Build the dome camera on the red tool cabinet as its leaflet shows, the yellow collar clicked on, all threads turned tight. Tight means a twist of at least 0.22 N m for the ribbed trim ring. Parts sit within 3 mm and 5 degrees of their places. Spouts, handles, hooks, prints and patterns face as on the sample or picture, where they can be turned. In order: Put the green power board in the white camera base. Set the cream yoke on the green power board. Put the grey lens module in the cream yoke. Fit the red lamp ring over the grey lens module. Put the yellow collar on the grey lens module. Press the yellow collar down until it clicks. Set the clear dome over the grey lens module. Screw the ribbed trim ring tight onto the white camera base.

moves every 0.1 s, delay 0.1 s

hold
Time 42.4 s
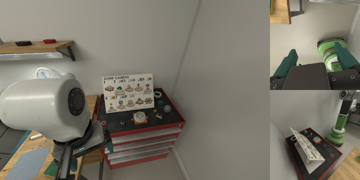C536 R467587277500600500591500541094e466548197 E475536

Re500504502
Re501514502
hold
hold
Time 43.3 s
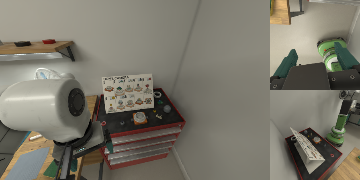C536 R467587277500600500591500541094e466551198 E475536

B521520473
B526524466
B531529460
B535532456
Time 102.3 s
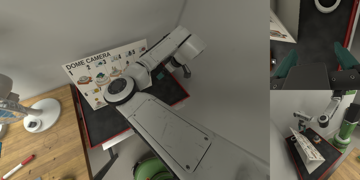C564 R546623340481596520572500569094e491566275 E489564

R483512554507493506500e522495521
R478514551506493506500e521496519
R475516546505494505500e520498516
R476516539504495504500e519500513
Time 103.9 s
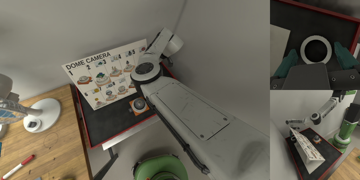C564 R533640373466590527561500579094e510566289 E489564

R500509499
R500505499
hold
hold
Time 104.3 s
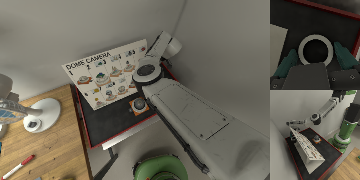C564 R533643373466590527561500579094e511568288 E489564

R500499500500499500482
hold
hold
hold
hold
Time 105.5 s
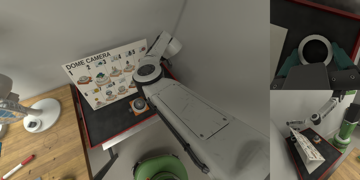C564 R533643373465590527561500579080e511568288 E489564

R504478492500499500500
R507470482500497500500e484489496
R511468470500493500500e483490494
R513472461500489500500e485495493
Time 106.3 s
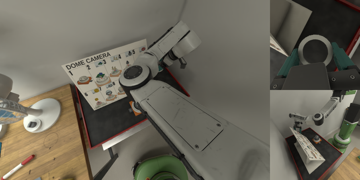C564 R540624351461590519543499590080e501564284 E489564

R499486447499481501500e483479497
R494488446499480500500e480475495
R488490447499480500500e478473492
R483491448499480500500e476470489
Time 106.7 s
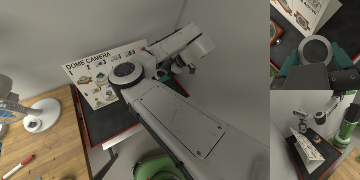C564 R539618328457590508517499599080e494557282 E489564

R477493451499481500500e474468485
R471495453499481500500e472473478
R466497457499480500500e470485469
R462499461500481500500e469496460
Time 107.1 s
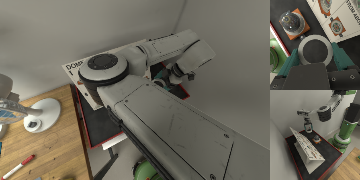C564 R530615308456590496489499599080e483545275 E489564

R459502466500484500500e470499455
R459504470499488500500e473497455
R465509477499492500500e480499462
R473514484500495500500e488502472
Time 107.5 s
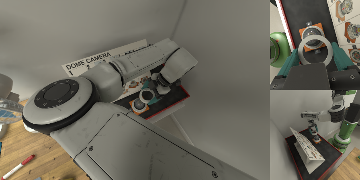C564 R513616293459590485466500594080e470544257 E489564

R485520492
R495523498500499500500
R500521500
R501515500
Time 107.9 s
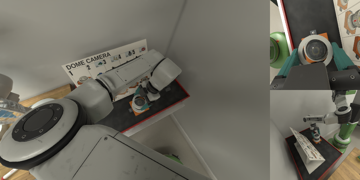C564 R505624289460590483462500592080e467547249 E489564

R500508500
R500502500
hold
hold
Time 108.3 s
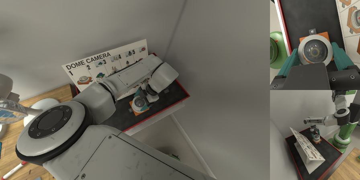C564 R505628289460590483462500592080e468550249 E489564

R500502500
R500504500
R500506500
R500506499
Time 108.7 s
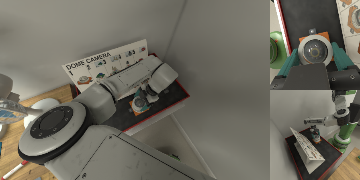C564 R505630289460590483462500592080e468550249 E489564

R501505499
R501504500
R500504500
R500504500
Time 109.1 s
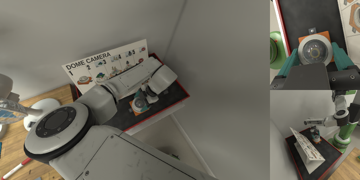C564 R505632289460590483462500592080e468552249 E489564

R500505500e501501502
R500505500e501499503
R500506500e501502501
R500507500
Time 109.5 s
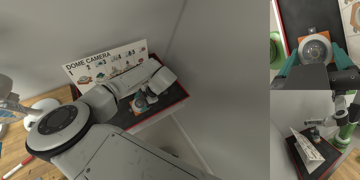C564 R505633289459590484462499592081e468552250 E489564

R500507500
R500504500
hold
hold
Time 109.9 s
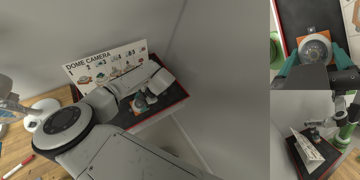C564 R505636289460590483462500592081e469553250 E489564

R500500500500500500510
hold
hold
hold
R500500500501500499500
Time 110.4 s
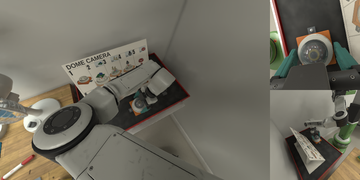C564 R505636289460590483462500592091e469553250 E489564

R501500500502500496500
R501500500504500492500
R500501499505500489500
R500501499505500488500
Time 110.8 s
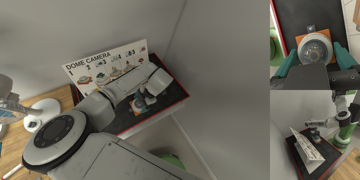C564 R505636289467593487462500592091e467554246 E489564

R501500500505500489500
R501500501505500489500e494500475
R501500500505500488500
R500500500505500489500
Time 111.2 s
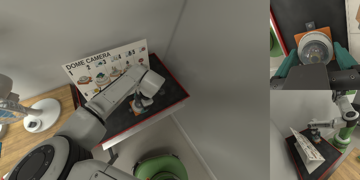C564 R505636289483598493462500592091e464554234 E489564

R501500500505500489500
R501500500504500489500
R500500500503500493500
hold
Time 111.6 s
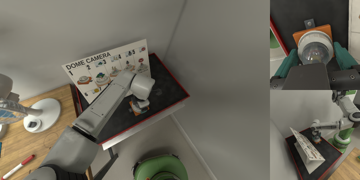C564 R506636289499600499462500592091e463556223 E489564

hold
R500500500500500500485
hold
hold
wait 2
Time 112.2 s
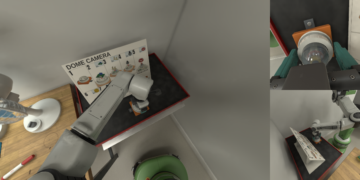C564 R506637289500600500462500592089e463557221 E489564

hold
hold
hold
R501500500500513500500
R501500499500527500500e497487508
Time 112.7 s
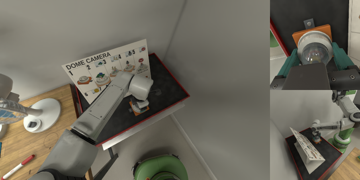C564 R506637289500600500462500592080e463557221 E489564

R501500499500540500500
R500500499500548500500
R500500499500552500500e496478512
R501500499500552500500
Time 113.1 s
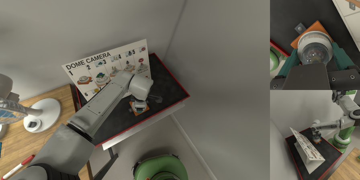C564 R506637289500600500515500599080e462551225 E489564

R501500499500552500500
R501500499500553500500e499495503
R500500499500553500500
R500500499500553500500e500500500
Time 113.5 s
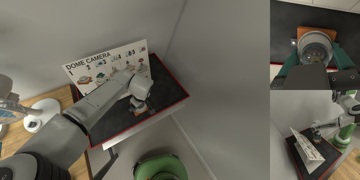C564 R506637289500600500580500561080e461544229 E489564

R500500499500553500500e500500499
R500500499500552500500e500503497
R500500499500552500500e500501499
R500500499500553500500e500499501
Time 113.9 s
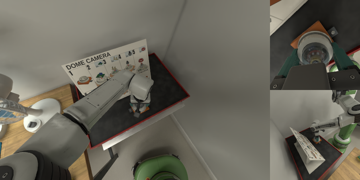C564 R506637289500600500599500488080e461544229 E489564

R500500499500553500500e500501499
R500500499500552500500e499499498
R500500499500552500500e500503497
R500500499500553500500
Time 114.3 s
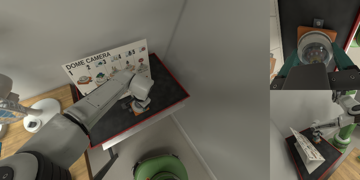C564 R506637289500600500562500422080e461544229 E489564

R499500499500553500500e500501498
R499500499500553500500
R499500499500552500500e500501499
R499500499500552500500e500501499
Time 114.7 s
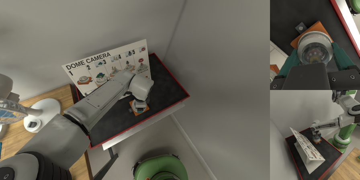C564 R506637289500600500489500401080e461544229 E489564

R499500499500553500500e500503497
R499500500500553500500e500501499
R500500500500552500500e500498502
R500500500500552500500e500500500
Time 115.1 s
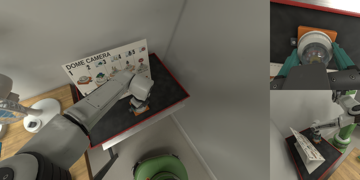C564 R506637289500600500423500436080e461544229 E489564

R500500500500553500500e500500500
R500500500500552500500e499495502
R500500500500544500500e500499501
R500500500500534500510
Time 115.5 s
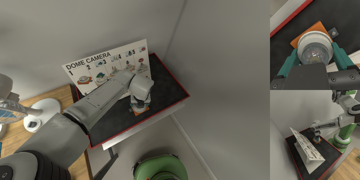C564 R506637289500600500400500508080e461543230 E489564

R500500500500519500500
R500500500500507500500
hold
R500499500500498500500
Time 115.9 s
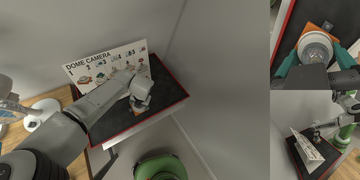C564 R506637289500600500408500539090e461543230 E489564

R500499500500486500500
R500500500500472500500
R500500500500459500500
R500500499500450500500
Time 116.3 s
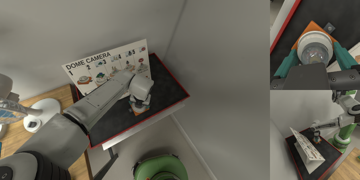C564 R506637289500600500402500520090e461545229 E489564

R500499500500446500500
R500500500500445500500
R501500500500445500500
R501500500500445500500
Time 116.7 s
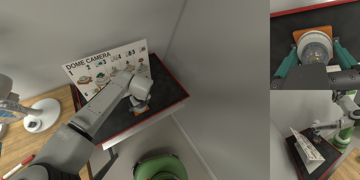C564 R506637289500600500416500446090e462553224 E489564

R501500500500445500500
R500500500500445501500
R500500500500446500500
R500500500500445500500
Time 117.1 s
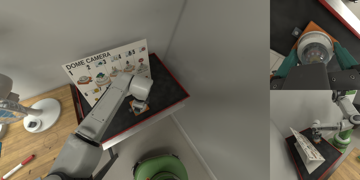C564 R506637289500600500481500402090e465563219 E489564

R500500500500445500500
R500499500499445500500
R500499499499445500500
R500500500500445501500
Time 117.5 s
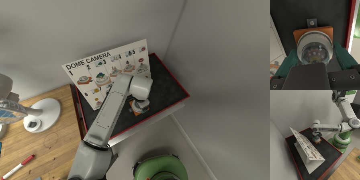C564 R506637289501600500558500419090e470574214 E489564

R501500500500446501500
R501500500500446500500
R500500500500445500500e516519496
R500500500500445500500e505506499
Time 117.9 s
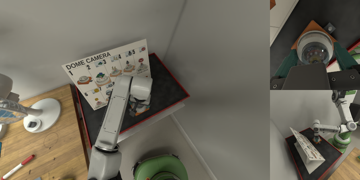C564 R506637289500600500599500486090e479586211 E489564

R500500500500445500500e501501500
R501500500500445500500e501502500
R501499500500445500500e501501500
R500500500500445500500e501501500
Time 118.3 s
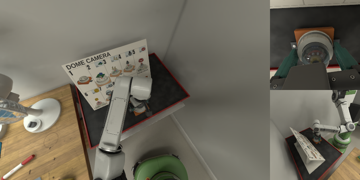C564 R506637289500600500578500562090e481588211 E489564

R500500500500445500500e499499500
R500500500500447500500e500501500
R500499500500454500500e499499500
R500499500500464500500e498497500
